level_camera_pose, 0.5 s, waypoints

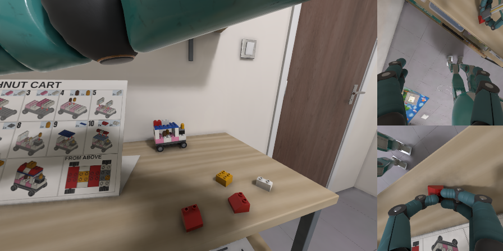R -380 217 103, 1 100 0, -97 1 23, 3, tips 0 -11 130, 12 9 131, -12 8 131. L -390 15 -122, -1 100 0, 69 1 72, 126, tips 0 75 145, 12 -74 147, -12 -74 147. Base. Head -46 15. Camera 237, 0 27 96, 100 0 0
R405554276501600500403501523003t500500500i500500500m500500500 L402504220499600500569501572126t500500500i500500500m500500500 B500500500 E500500

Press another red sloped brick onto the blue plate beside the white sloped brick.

R405554276501600500403501523000t500504497i500497498m500497498 L403504220500600500569500572126
